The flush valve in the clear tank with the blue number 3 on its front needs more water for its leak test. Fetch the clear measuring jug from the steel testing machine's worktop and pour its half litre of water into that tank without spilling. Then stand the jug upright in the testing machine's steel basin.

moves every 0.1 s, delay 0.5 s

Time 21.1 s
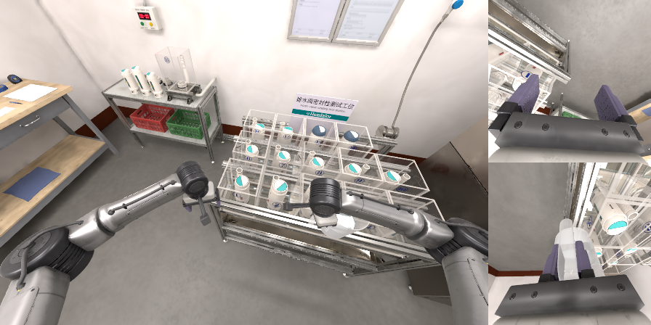C552 R565641298529596502494500600022e628607270 L463645312500600500402500481094e398600262 E489552

R498496504500500501500
R494493509500501505500e503492503
R492490517500502509500e505487504
R492489522500502511500e503489504
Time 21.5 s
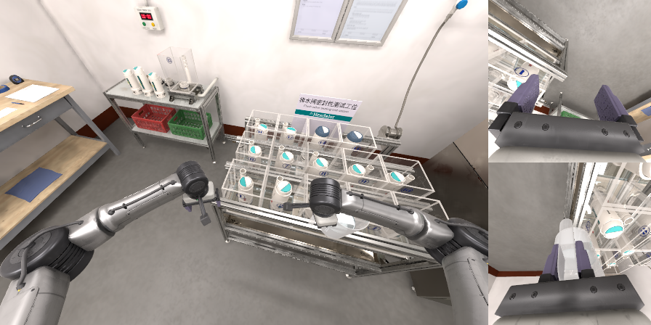C552 R565641298529596502494500600022e628607270 L463645312500600500402500481094e398600262 E489552

R490489527500503513500e502494503
R490488530500503515500
R491488532500503516500
R494489531500503516500
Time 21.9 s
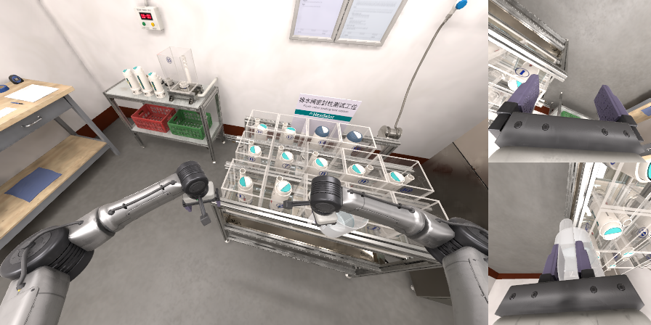C552 R564640300525597501495500600022e629605270 L463645312500600500402500481094e398600262 E489552

R496490528500503517500
R498491525501503517500e503506494
R501493520501503517500
R503494515501502517500
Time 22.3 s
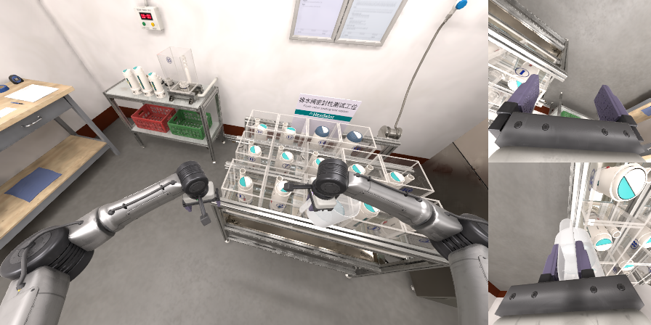C552 R560636310503600500499500600022e629602271 L463645312500600500402500481094e398600262 E489552

R506494508501501516500
R508494503501500516500
R509495500501500514500
R509496500501500512500
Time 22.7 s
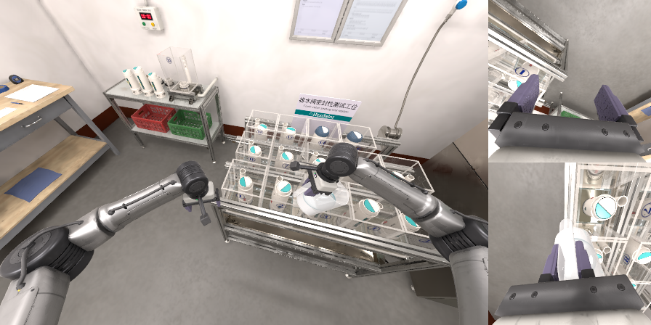C552 R558633322477597501503500600022e630603270 L463645312500600500402500481094e398600262 E489552

R508497500501500510500
R507498500500500508500
R506498500500500506500
R504498500500500504500
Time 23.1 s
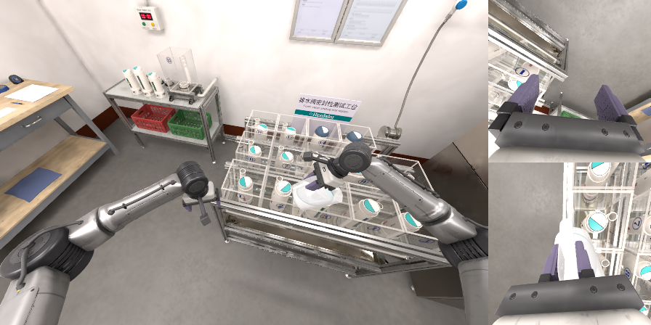C552 R559631326452588503505500600022e634604264 L463644312500600500402500481094e398600262 E489552

R503498500500500503500
R503498500500500503500
R504499500500500503500
R504499500500500503500
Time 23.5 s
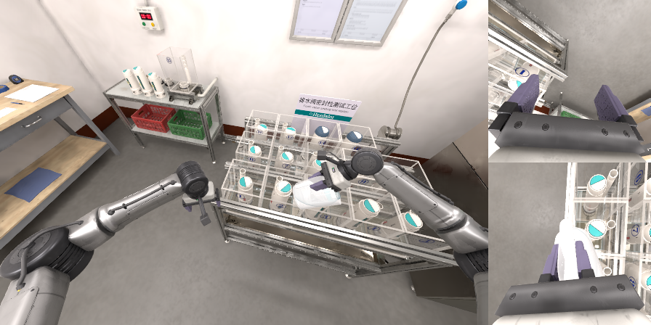C552 R562630326439579503505500600022e638604258 L463644312500600500402500481094e398600262 E489552

R503499500500500502500
R503498500501500502500
R503498500501500503500
R504499500500500503500
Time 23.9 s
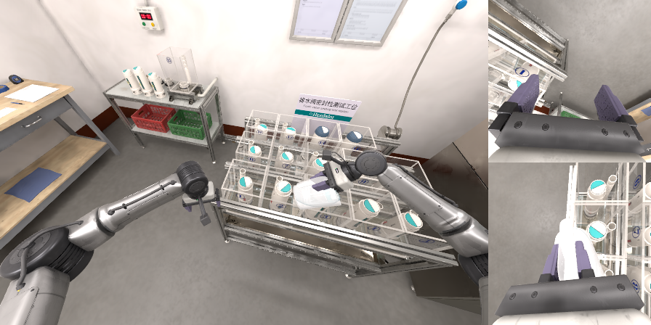C552 R564630326434575503505500600022e639604256 L463645312500600500402500481094e398600262 E489552

R504499500500500502500
R503499500500500502500
R503499500500500502500
R504499500500500503500
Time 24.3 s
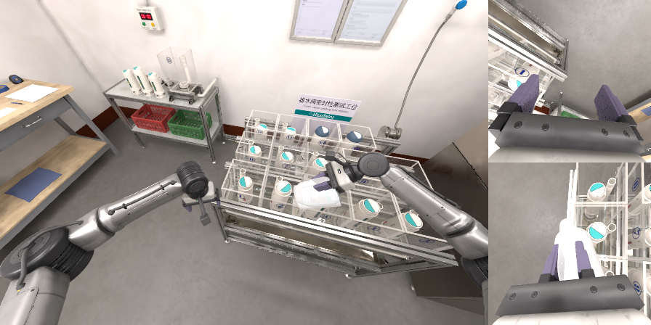C552 R565630325431573504505499600022e640604255 L463644312500600500402500481094e398600262 E489552

R504499501500500503500
R504499501500500502500
R503499500500500502500
R503499500500500503500
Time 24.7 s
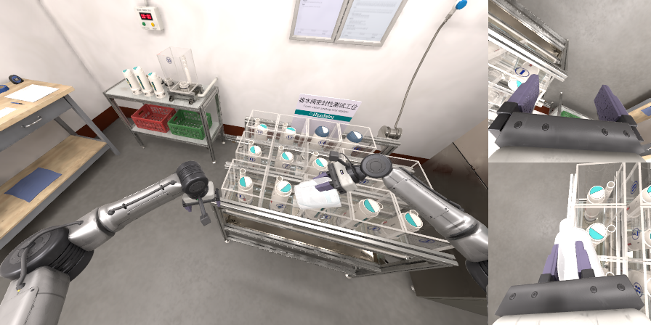C552 R566631325429570504505499600022e641604254 L463644312500600500402500481094e398600262 E489552

R504499500500500503500
R504499500501500503500
R504500500
R504500500500500502500
